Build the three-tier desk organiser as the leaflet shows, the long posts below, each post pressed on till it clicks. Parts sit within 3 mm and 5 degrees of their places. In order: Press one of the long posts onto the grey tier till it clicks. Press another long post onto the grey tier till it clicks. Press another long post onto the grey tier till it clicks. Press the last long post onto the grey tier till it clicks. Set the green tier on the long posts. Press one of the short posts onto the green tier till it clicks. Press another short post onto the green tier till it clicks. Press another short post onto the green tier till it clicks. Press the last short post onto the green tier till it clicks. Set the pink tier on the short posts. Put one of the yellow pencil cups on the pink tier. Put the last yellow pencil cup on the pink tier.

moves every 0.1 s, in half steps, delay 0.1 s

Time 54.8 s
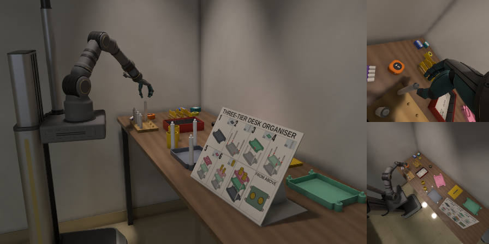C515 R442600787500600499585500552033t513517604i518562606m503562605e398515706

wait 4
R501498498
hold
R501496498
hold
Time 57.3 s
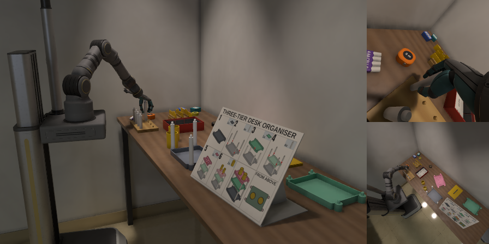C515 R442623786500600500585500553021t513522604i518554606m503556605e397525716

Rt500504500i500494500m500495500
Ri500494500m500495500
Rt500499500i500499499m500495500
Rm500495500
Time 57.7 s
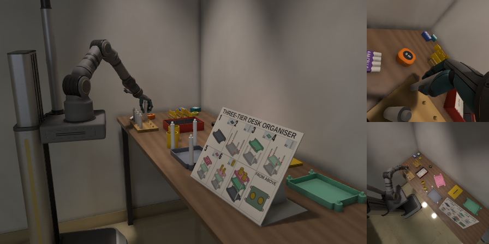C515 R442623786500600500585500553014t513524605i518550606m503550605e397525716

Rm500495500
Rt500502500i499499500m500499500
Rt500507499i499496499m500499499
Rt500509498i499495499
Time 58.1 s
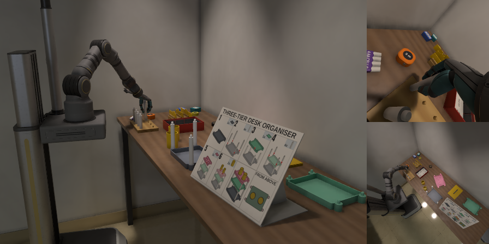C515 R442623786500600500585500553014t513523605i518550605m503547606e397525716

hold
Rt501508498i500495498m500497498
Ri500494498
hold
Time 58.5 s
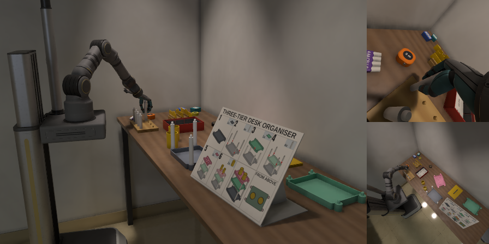C515 R442623786500600500585500553012t513525604i518549605m503548605e397525716

Rt500507498
hold
hold
R500480500
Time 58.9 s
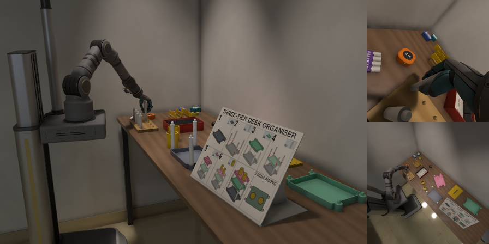C515 R442623786500600500585500553012t513524604i518549605m503547605e397525716

R502458499
R507436492502502499500
R516428480502506499500
R537436453505512497500
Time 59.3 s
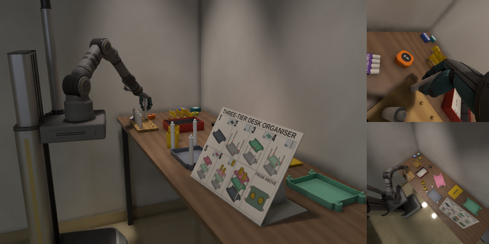C515 R443617786500600500585500552012t512524604i518549605m503547605e397520712

R562452425507520496500e489458459
R580466399512528493500
R591474385514534489500m501498499
R592478379516538488500
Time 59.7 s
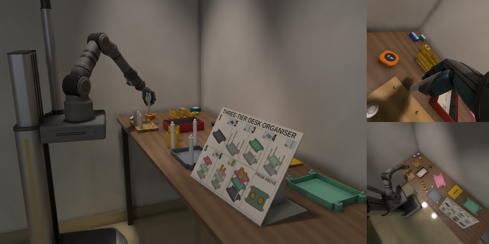C515 R452609775503600505590495543012t512524604i518549605m503547605e395514706

R592482379516542488500
R587486382519544487500e467494505
R582488387519546487500t501508498e464502516
R573488395519546485500t501509498e468508522
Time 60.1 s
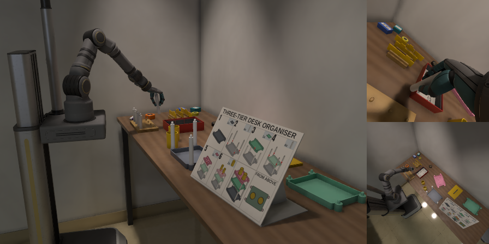C515 R467606757512599512597486521012t512524604i518549605m504548605e391512705

R567488401519548485500t501510497i500494498e482508518
R564490404520548483500t501511497i500493497m500497499
R562492406520548483500t501508498i499495498m500498499
R560492405520548483500
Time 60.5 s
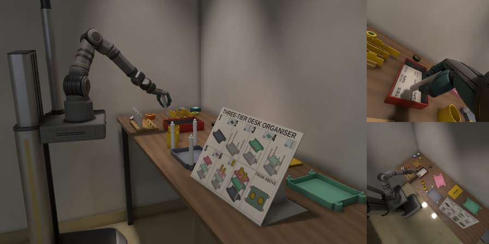C515 R477605741523596518597477494011t513525604i518549605m504548605e389513707

R557492406521548485500
R558492403519548485500
R561492399519548485500
R566492392517548484500
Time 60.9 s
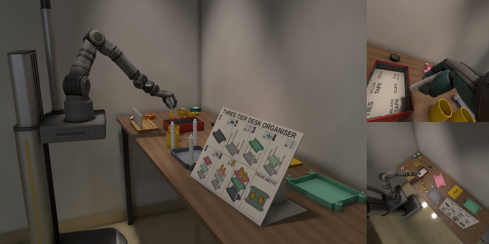C515 R487603727536591520590472467012t513525604i517549605m504548605e394514707

R572490386515546486500
R578488379509542490500
R583486375504536495500e548524502
R588486374498528501500
